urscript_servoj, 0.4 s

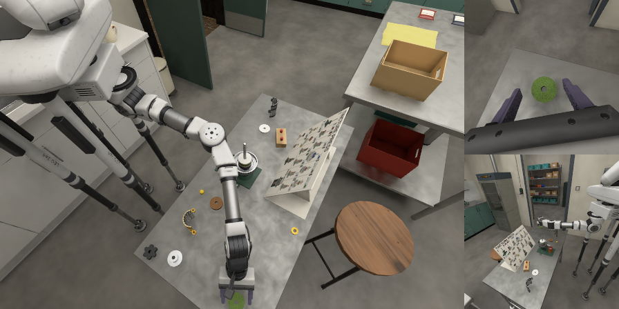R joints 22 85 103 62 79 40 14, 618 -644 55, -5 -60 -80, -100 6 2, 77. Torso joints 677. Base. Camera 646 -635 928, -3 54 -84, 100 -2 -5
servoj([0.3830, 1.4811, 1.7920, 1.0813, 1.3805, 0.7059, 0.2443])
rq_move(77)
set_torso([0.677])
set_base([0.000, 0.000, 0.0000])

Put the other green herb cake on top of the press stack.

servoj([0.4096, 1.4584, 1.7783, 1.0347, 1.3768, 0.6855, 0.2808])
set_base([0.000, 0.000, 0.0001])
